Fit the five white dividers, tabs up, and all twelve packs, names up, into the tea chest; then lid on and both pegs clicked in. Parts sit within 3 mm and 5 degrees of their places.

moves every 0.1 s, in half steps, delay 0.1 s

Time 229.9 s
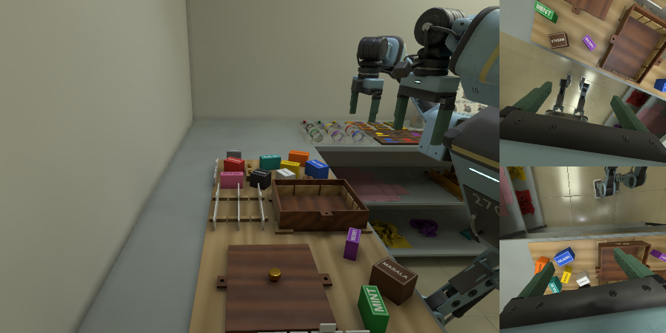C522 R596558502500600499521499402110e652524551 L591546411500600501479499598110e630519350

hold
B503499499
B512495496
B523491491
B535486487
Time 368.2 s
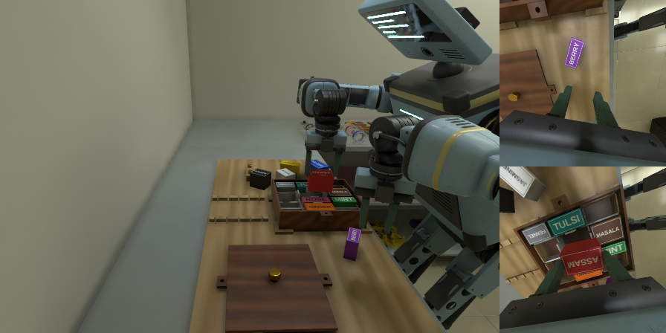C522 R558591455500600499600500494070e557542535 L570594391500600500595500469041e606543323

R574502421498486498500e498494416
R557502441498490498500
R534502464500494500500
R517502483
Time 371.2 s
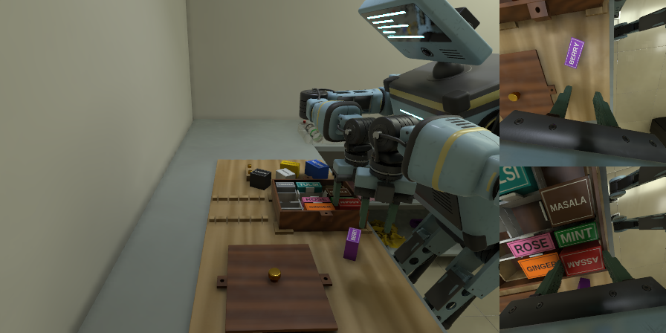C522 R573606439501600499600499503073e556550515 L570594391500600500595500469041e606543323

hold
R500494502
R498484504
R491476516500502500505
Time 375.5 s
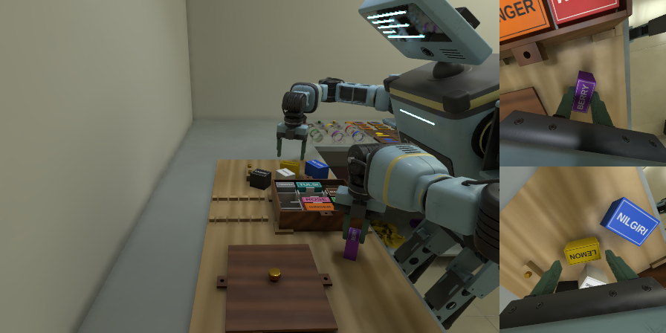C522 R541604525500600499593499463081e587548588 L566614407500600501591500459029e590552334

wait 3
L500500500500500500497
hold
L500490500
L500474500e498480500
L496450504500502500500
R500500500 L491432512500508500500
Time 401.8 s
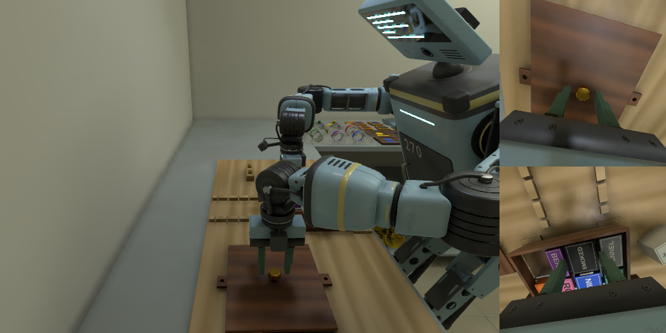C522 R531607461501600498496502600059e556549534 L515616379501600500600499504045e581553343

R501472512500510500500
R503476530500522500500
R504490552500538498500
R505502572500552498500
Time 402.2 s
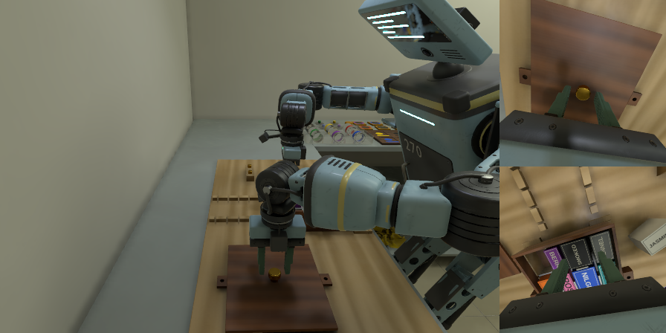C522 R532602465501600498508502600056e557546538 L515616379501600500600499504045e581553343

R504504584500562500500e522496577
R506504588500566500500e528494581
R506504588500568500500e532498580
R506506588500568498500e535502574
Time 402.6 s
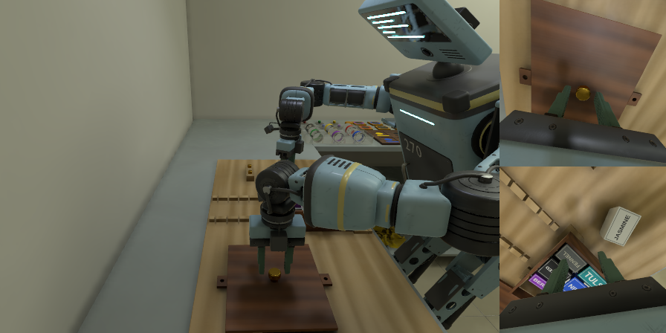C522 R533603483500600498552502586056e561546553 L515616379501600500600499504045e581553343

R506504586500564498500
R507504574500554498500
R506504554502542500500
R503502532502526500500
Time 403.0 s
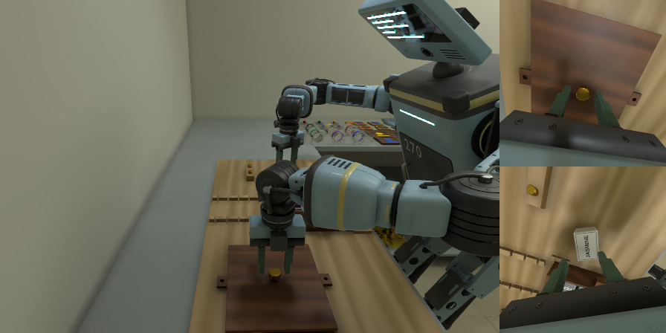C522 R534604500501600497583501555056e569547568 L515616379501600500600499504045e581553343

R499502514500512500500
hold
R500500502
hold
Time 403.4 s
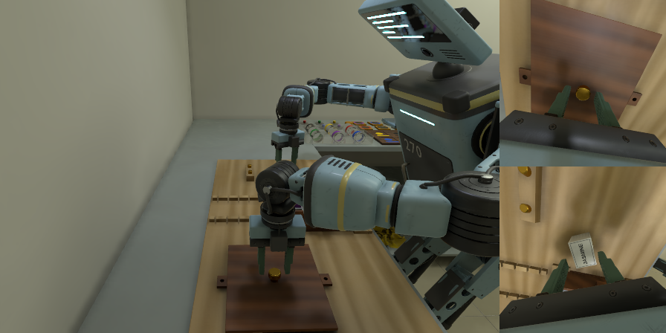C522 R534604503500600498588501548056e572547572 L515616379501600500600499504045e581553343

hold
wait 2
R500504500
R500508500
R500516500500498498500
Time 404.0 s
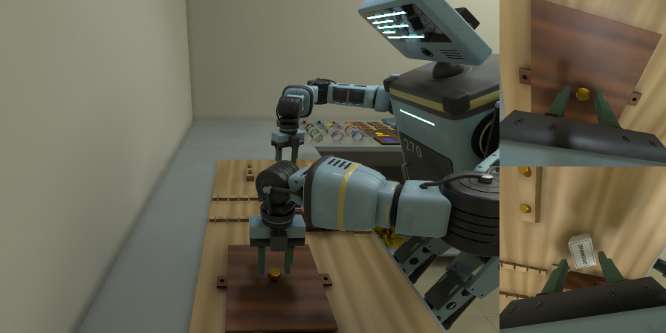C522 R534605503500600498588501548056e572547572 L515616379501600500600499504045e581553343

R500522500
R500528500
R502526500500500500497
R500518500
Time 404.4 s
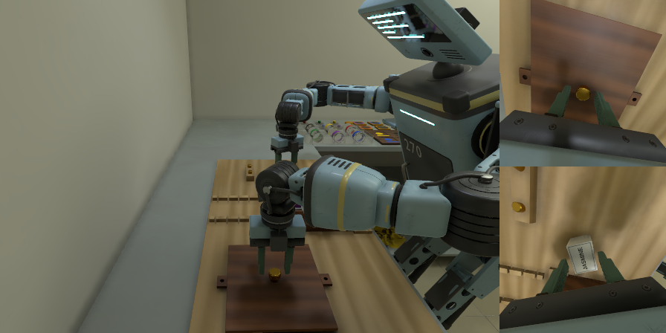C522 R534610503501600498587500549054e571549571 L515616379501600500600499504045e581553343

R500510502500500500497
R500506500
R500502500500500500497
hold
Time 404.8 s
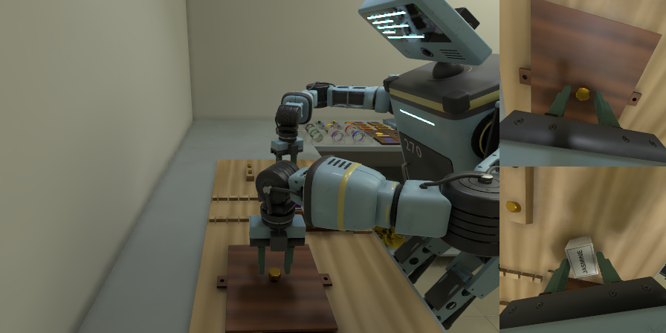C522 R534612503501600498587500549047e572551571 L515616379501600500600499504045e581553343

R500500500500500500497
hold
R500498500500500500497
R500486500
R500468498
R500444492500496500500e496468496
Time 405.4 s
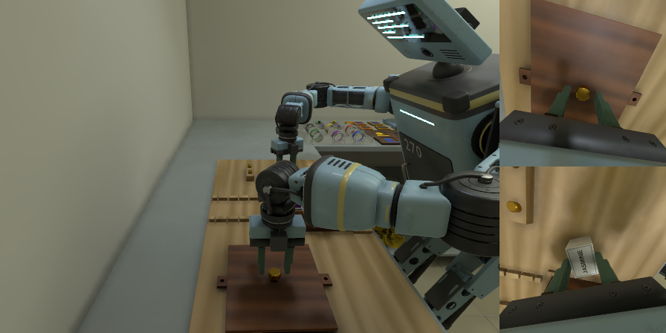C522 R534611503501600498587500549045e571550571 L515616379501600500600499504045e581553343

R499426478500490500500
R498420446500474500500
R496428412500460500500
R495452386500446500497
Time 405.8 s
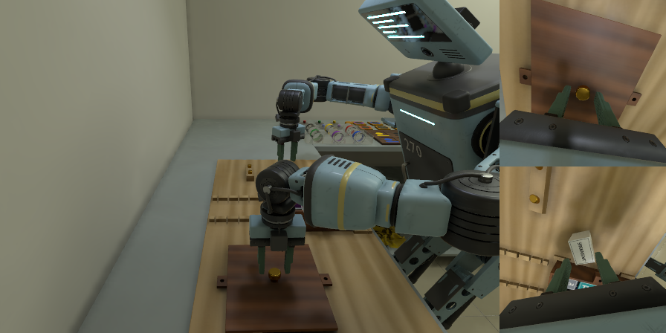C522 R534597498501600498582500557043e569543568 L515616380501600500600499504045e581553343

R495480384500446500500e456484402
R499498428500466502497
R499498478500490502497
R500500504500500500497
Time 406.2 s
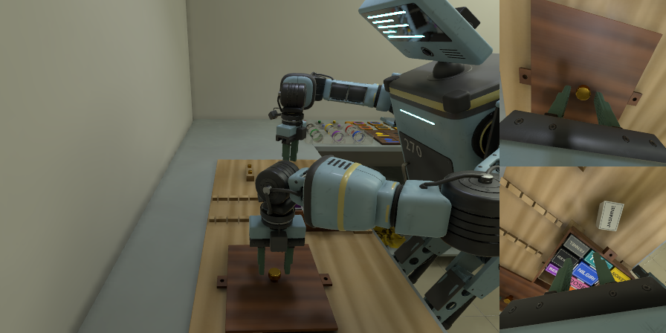C522 R534590476501600498559501581038e560540550 L514616379501600500600499504045e581553343

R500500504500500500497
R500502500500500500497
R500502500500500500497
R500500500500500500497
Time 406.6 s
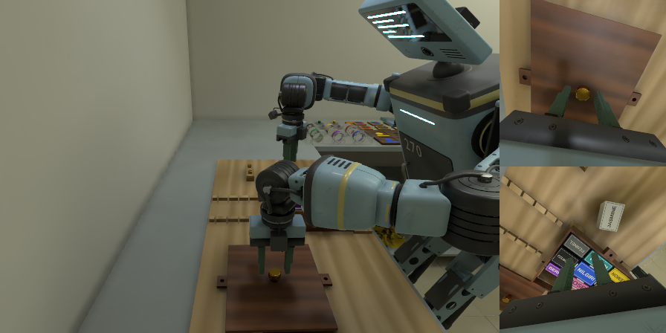C522 R534590477501600498558501581032e560540550 L515616379501600500600499504045e581553343

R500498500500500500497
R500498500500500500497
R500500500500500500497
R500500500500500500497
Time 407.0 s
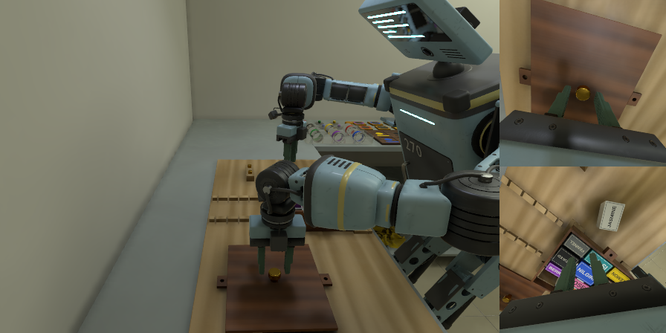C522 R534590477501600498558501581026e560540550 L515616379501600500600499504045e581553343

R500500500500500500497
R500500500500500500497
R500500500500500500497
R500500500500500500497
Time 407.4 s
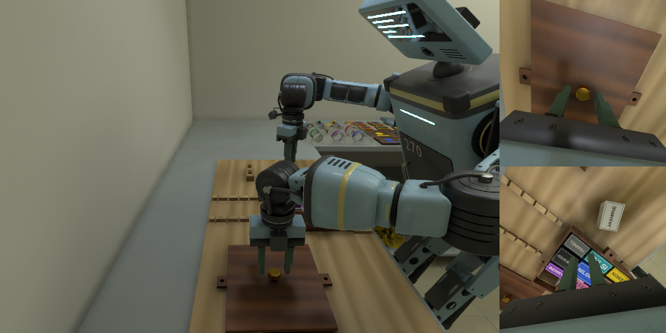C522 R534590477501600498558501581020e560540550 L515616379501600500600499504045e581553343

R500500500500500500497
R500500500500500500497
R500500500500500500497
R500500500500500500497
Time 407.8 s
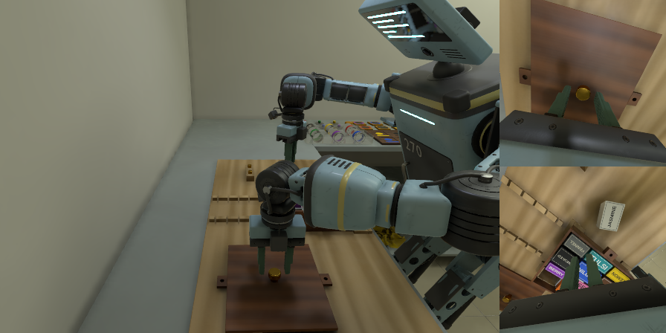C522 R534590477501600498558501581014e560540550 L515616379501600500600499504045e581553343

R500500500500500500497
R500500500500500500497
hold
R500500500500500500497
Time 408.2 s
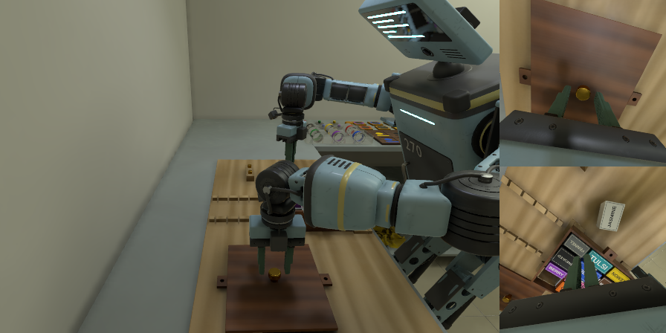C522 R534590477501600498558501581007e560540550 L515616379501600500600499504045e581553343

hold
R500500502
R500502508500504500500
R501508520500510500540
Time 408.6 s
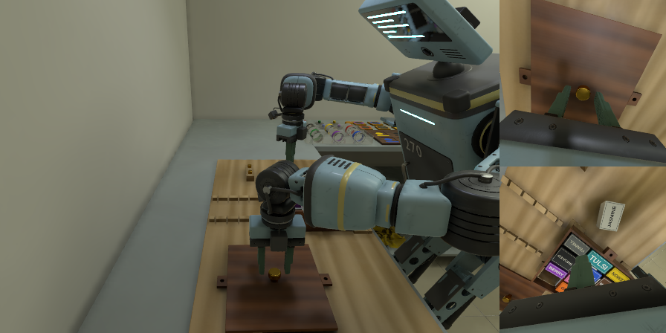C522 R534590477501600498558501581000e560540550 L515616379501600500600499504045e581553343

R502518542500520500540
R503530566500530500540
R504542582500536500539
R504548584500538500500
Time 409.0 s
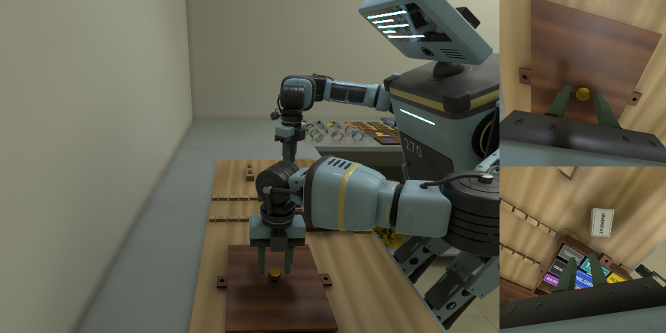C522 R534594485501600498569500572031e563542557 L515616379501600500600499504045e581553343

R505546570500532500500e533516558
R502536548500522500500
R501522524500512500500
R500510508
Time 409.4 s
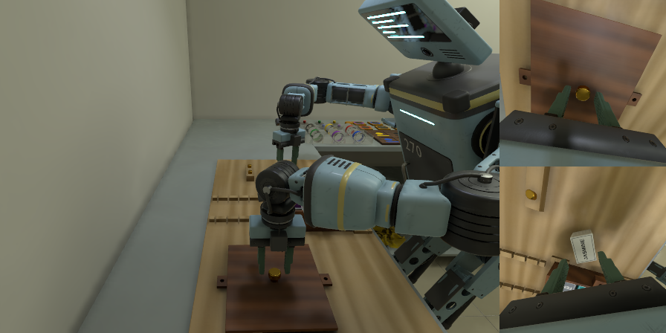C522 R535603500501600498584501555056e570546569 L515616379501600500600499504045e581553343

hold
hold
R500500500
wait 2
R500502500
R500508500
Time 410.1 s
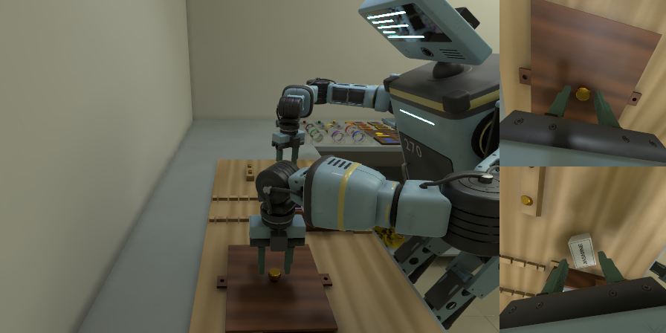C522 R535604501501600498585501553056e571547570 L515616379501600500600499504045e581553343

R500516500
R500524500
R500526500
R500526500500500500497
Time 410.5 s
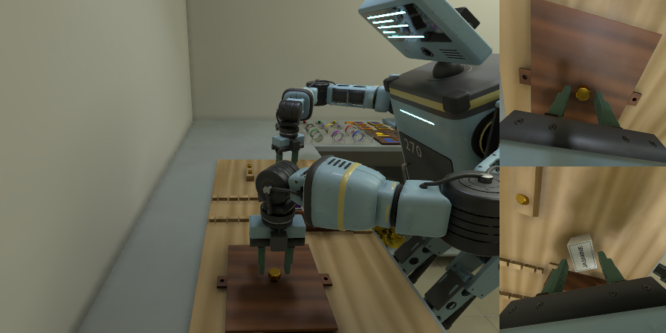C522 R535608501501600498585500553056e571548570 L515616379501600500600499504045e581553343

R500518500
R500510500500500500497
R500504500500500500497
hold
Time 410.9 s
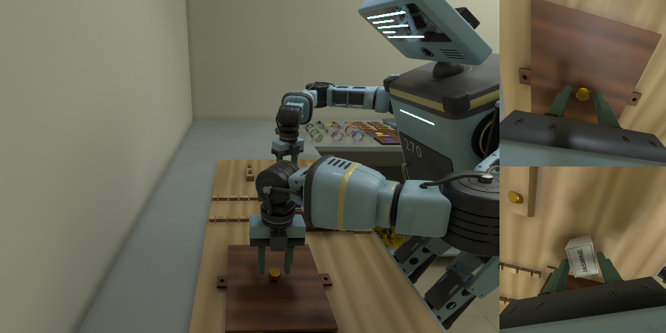C522 R535611501501600498585500553050e571550570 L515616379501600500600499504045e581553343

R500500500500500500497
hold
R500500500500500500497
hold
R500500500500500500497
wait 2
R500488500
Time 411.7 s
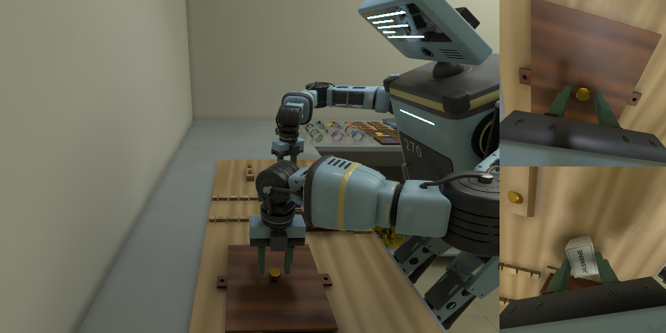C522 R535612501501600498585500553045e571550570 L515616379501600500600499504045e581553343

R500470500
R500444496
R501426488500494500500
R500420460500482500500e479458467
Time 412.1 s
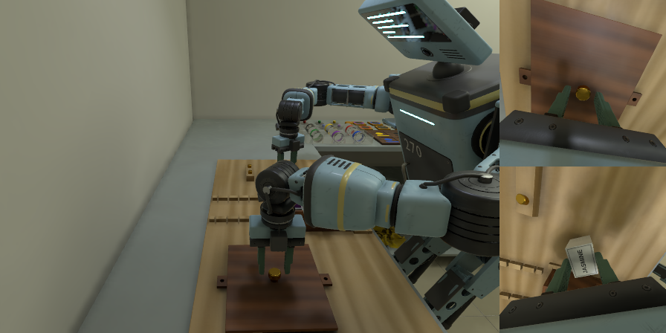C522 R535605501501600498585501553045e570548570 L515616379501600500600499504045e581553343

R497426430500468500500e467458442
R495450398500454500500e456472416
R494478378500444500500e453490398
R494496370500438500500e457496388
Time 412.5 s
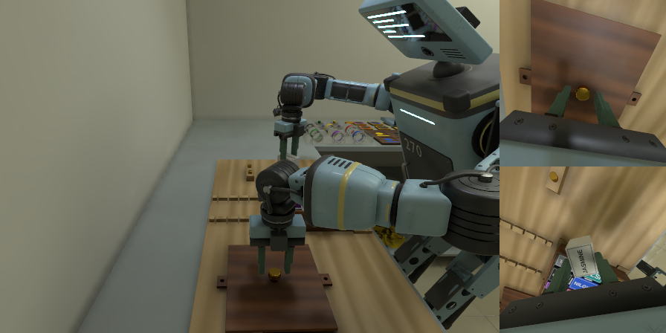C522 R534591487501600498571501571045e564540559 L515616379501600500600499504045e581553343

R496502368500438502500e465498380
R496504368500438502500e476500379
R496506370500440502500e484506373
R495506384500446500500e495504388
